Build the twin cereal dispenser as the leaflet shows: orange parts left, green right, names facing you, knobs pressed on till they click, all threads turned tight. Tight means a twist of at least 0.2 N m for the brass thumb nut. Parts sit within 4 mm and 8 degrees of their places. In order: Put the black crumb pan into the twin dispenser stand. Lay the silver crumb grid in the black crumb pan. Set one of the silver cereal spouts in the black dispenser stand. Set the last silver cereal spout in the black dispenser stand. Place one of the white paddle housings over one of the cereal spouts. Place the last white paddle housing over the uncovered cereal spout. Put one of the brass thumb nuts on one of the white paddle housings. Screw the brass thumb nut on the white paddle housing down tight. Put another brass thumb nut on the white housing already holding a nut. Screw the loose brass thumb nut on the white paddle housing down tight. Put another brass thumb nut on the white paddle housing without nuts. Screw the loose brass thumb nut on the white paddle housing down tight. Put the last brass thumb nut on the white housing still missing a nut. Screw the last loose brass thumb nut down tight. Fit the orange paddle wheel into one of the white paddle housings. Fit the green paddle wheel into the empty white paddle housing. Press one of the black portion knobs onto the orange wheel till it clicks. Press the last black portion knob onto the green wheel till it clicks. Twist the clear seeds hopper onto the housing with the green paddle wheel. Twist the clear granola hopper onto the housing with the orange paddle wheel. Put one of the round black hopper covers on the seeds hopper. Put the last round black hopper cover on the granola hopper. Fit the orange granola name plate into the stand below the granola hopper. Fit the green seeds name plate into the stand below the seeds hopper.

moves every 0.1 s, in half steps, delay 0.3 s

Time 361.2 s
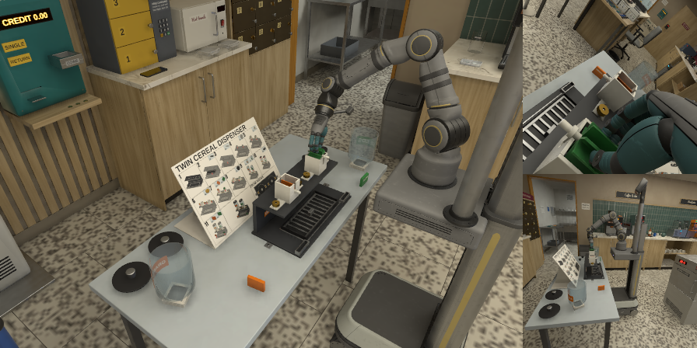C535 R547664526500600490441492419011t513528604i518552605m503552605e617575524

R500516500
hold
hold
hold
hold
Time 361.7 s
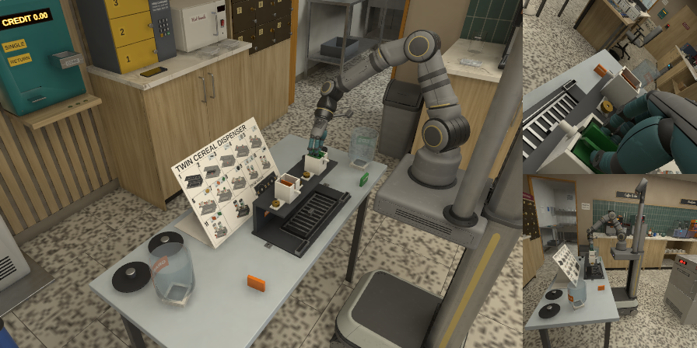C535 R547667526500600490441492419011t513528603i519552605m503552605e616577526

hold
hold
R500500500
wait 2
Rt500505499i499497499m500498500
Rt500501500i500499500m500500501
Rt500499500i500501500m500501500
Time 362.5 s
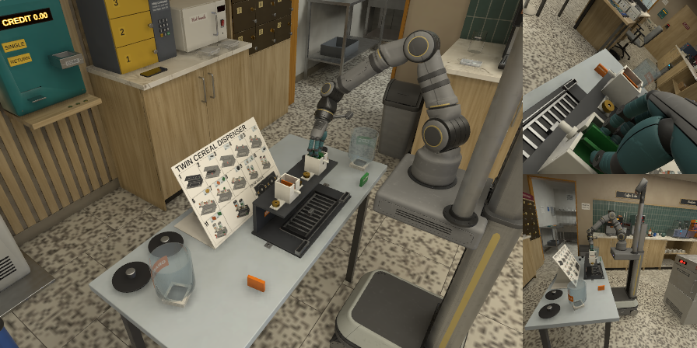C535 R547668526500600490441492419011t513528603i519551605m503552604e616577526

Rt500499500i500502500m500502500
Rt500498500i500502500m500503500
Rt500497500i500503500m500503500
Rt500496500i501503500m500504500
Rt500496500
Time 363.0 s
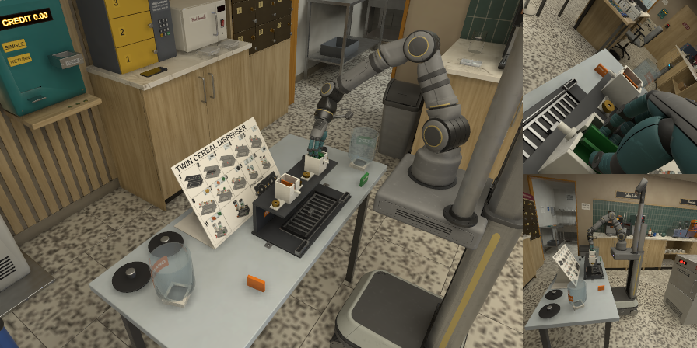C535 R547668526500600490441492419015t513526604i518554605m503554605e616577526

Rt500496500m500503500
Rt500496500i500501500m500503500
Rt500496500m500503500
Rt500496500m500503500
R502492502t500495501m500503501
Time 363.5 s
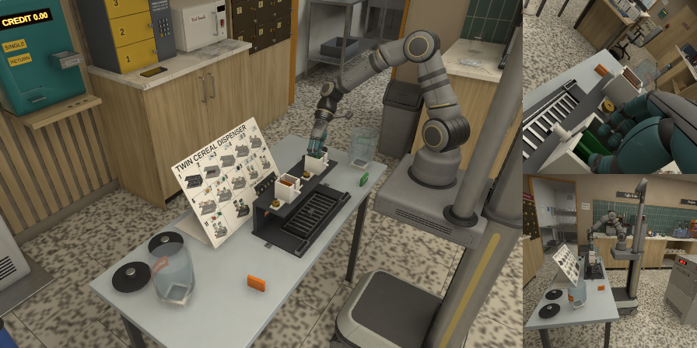C535 R547667526500600490441492419020t513524603i519557605m503556604e616577526

R502478502
R500464502
R500456502t500498501m500499500
R500464500i499501500m500499500
R500478500t500501500
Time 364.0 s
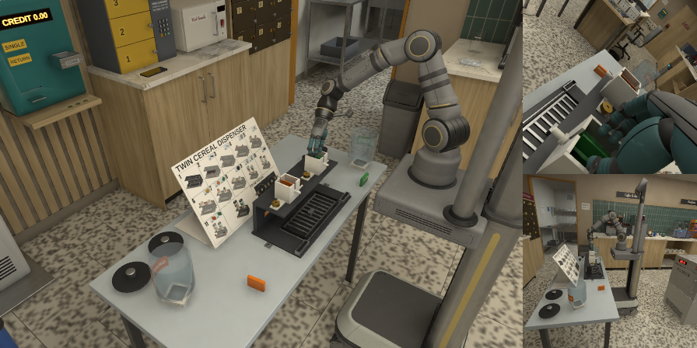C535 R547664526500600490441492419026t513520604i519557605m503559605e617575524

Ri499501500m500501500
hold
Rt500499500
Rt500499500i500501500
R500488502t500493500i500507500m501506500
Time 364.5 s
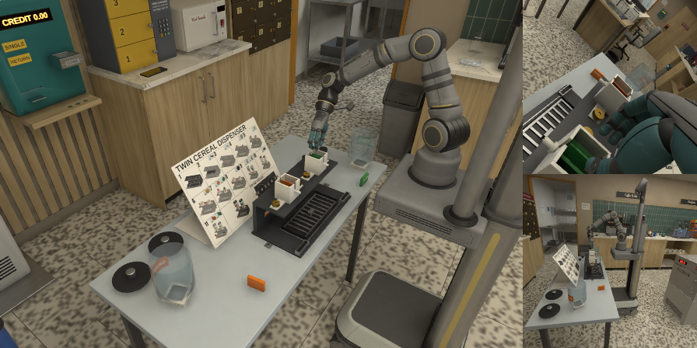C535 R547660526500600490441492419026t513520604i518558605m503559605e618574522

R500464502t500488500i500512500m501512500
R500456502t500487500i500513500m500513500
R500468500
hold
hold
hold
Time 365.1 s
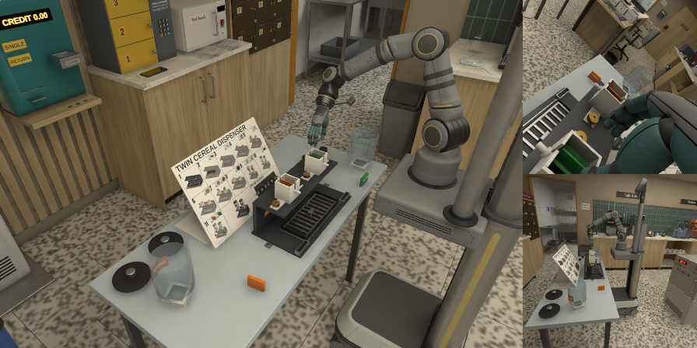C535 R547654526500600491441492419052t512507604i518572605m503572605e620572520

hold
B498496500
B491486501
B483472501
B477463501
B476461502
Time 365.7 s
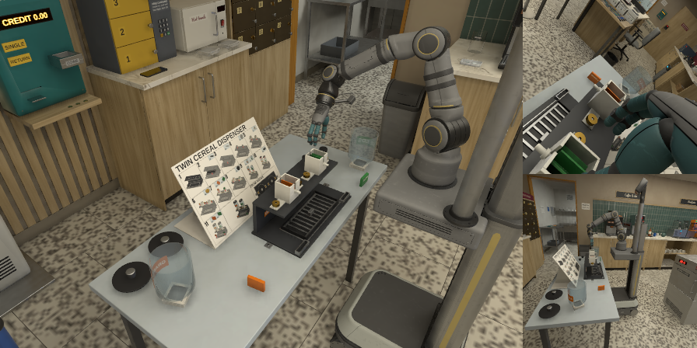C535 R548654527500600491441493419055t512506604i518573605m503573605e622572520

B481469502
R498500498 B489482501
hold
hold
hold
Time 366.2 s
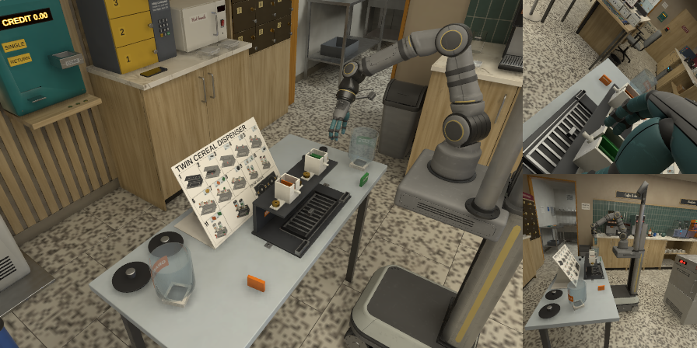C535 R567653534500600490442492419055t512506604i518573605m503573605e639572527

hold
R491524533502516500500
R477552564502534498500
R470572589504546498500
R470574595504548498500
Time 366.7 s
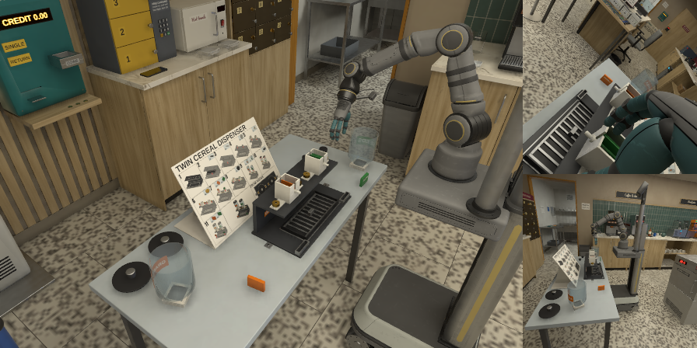C535 R566654535500600491440492420055t512506604i518573605m503573605e639573528

R470574593506548497500
R470574593506548497500
R468574593506548499500
R470572593506548499500
R470572593506548499500
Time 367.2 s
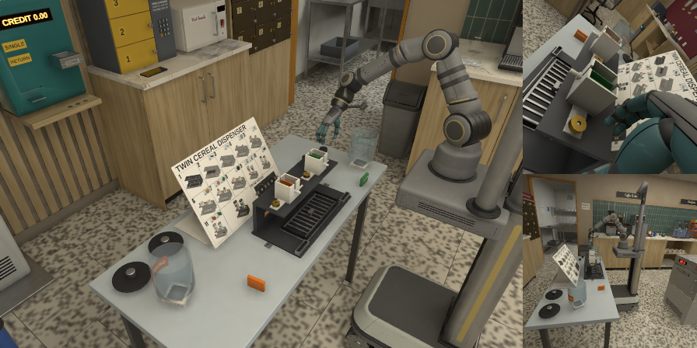C535 R559671555500600493415496447055t512506604i518573605m503573605e634581539

R470572593506548497500
R468574593506550497500
R468574591506550497500
R468574593506550499500
R471570587506546499500
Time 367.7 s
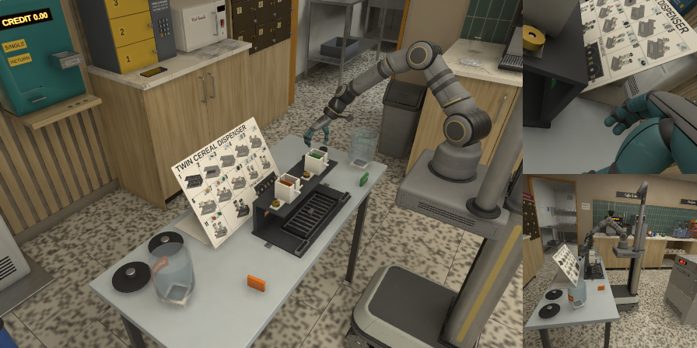C535 R552687576500600497402499481055t512506604i518573605m503573605e627593548

R479548560504532500500
R490522529
R497504508
hold
hold
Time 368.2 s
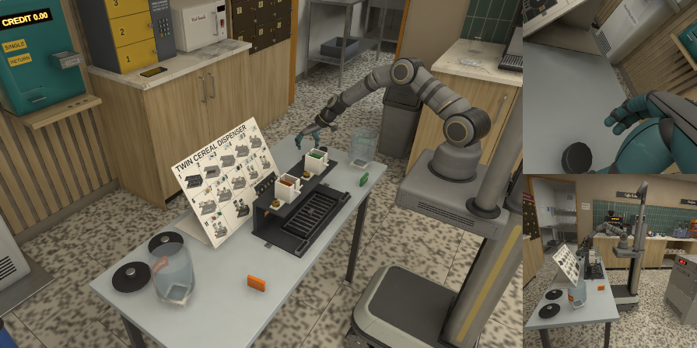C535 R547701592501600499401501510055t512506604i518573605m503573605e620605552

R500520500
R500540500
R500550500
R500544500
R500538500
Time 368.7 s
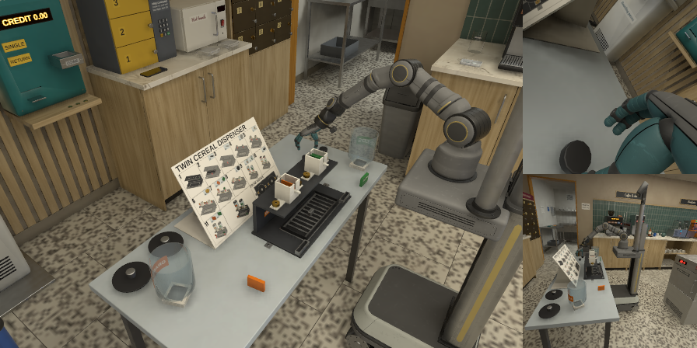C535 R547704592500600500401500510055t512506604i518573605m503573605e620608553

R502536498
R500524500
hold
hold
Rt500504500i500497500m500497500
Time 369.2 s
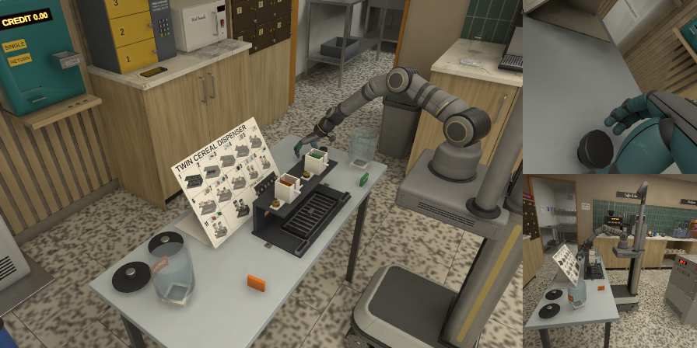C535 R547713592500600500401500510055t512506604i518573605m503573605e619614555

Rt500510500i500491500m500492500
Rt500513500i500487500m500488500
Rt500512500i500488500m500488500
Rt500510500i500490500m500489500
Rt501503500i499498500m500501500
Rt501510498i499494498m501501499
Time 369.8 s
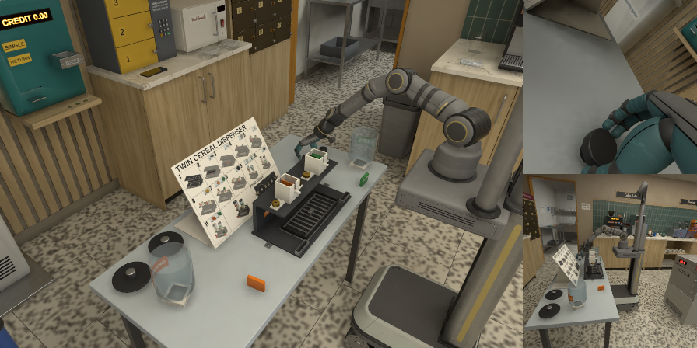C535 R547713592500600500401500510036t512515604i518563605m503564605e619614555

Rt502518495i499490497m501499498
R502498500m500497499
R500486500t502518496i500485497m500493499
R500472500
R500452500
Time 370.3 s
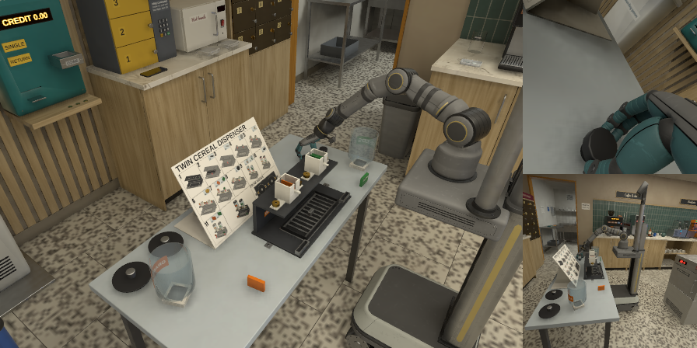C535 R547713592500600500401500510031t513519604i518562605m504562604e619614555

R502442502t502518495
R502454500
R500476500
hold
hold
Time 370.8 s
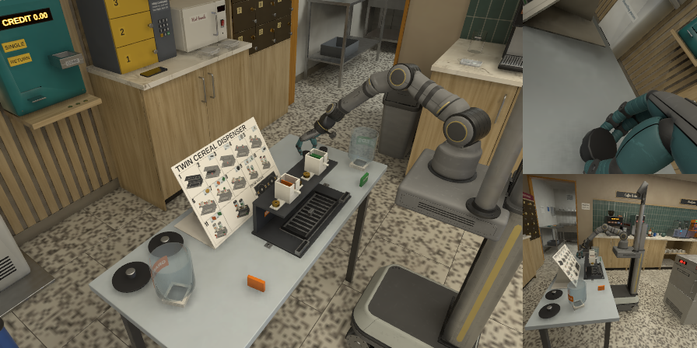C535 R547704592500600500401500511030t513518604i519561605m503560605e620607553

hold
R499470470507476489500
R497442438516452481500
R495418414522434472500
R494416410522432470500
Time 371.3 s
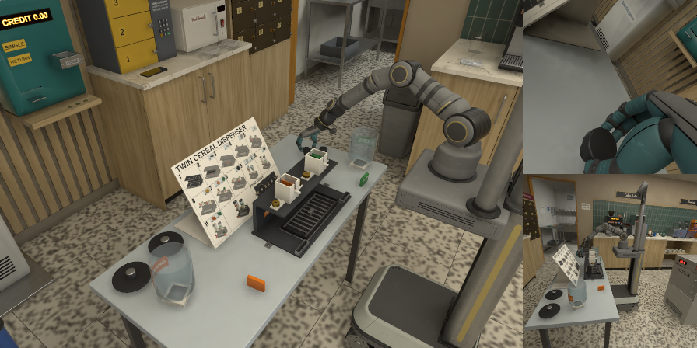C535 R547703592500600500401500510030t513518604i519561606m503560605e620606552

R494416412521432468500e475444420
R494416412521432468500
R496416412521432468500
R498416412521432468500
R498416412521432468500
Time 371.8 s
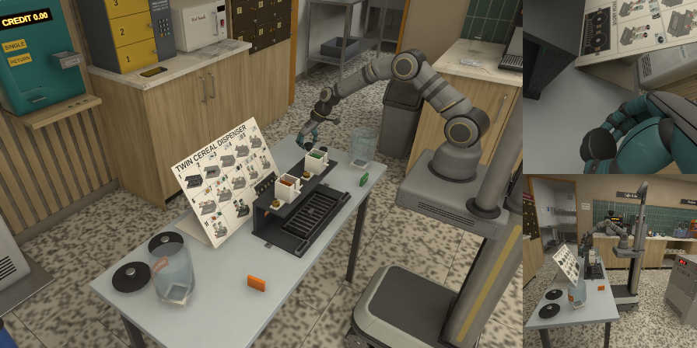C535 R546685574516596521410523464030t513518604i519561606m503560605e615592536

R498416412523432468500
R498416412522432470500
R498418412522432470500
R500420412521432468500
R500424410524432470500
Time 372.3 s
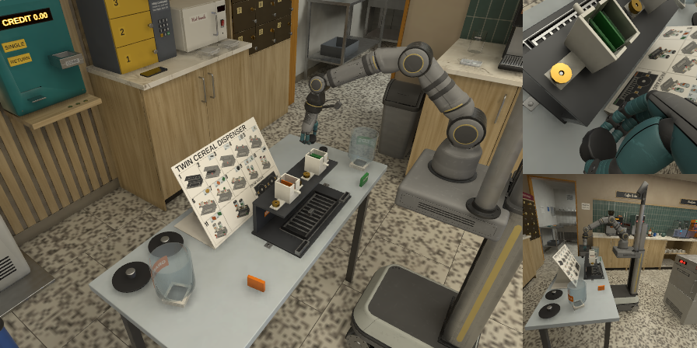C535 R545666555520586547448550431030t513518604i519561606m503559605e614584522

R500438406528432472500
R500456404532434475500
R501484398536436477500
R503508393541436482500
R503532389545438488500
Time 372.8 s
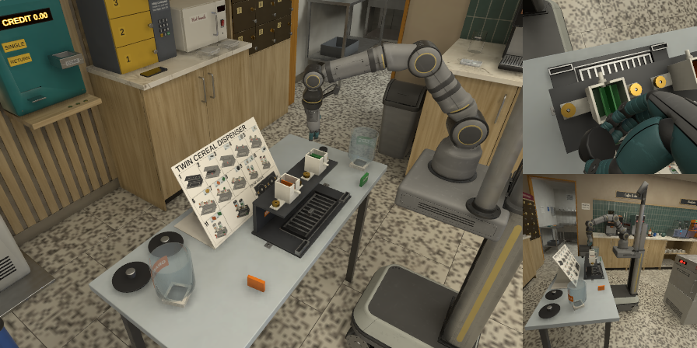C535 R544650535506571570500570429030t513518604i519561606m503559605e614581510

R503550389547440492500
R502560387548440494500
R505562389548440494500
R505562389548440496500
R505562391548440496500
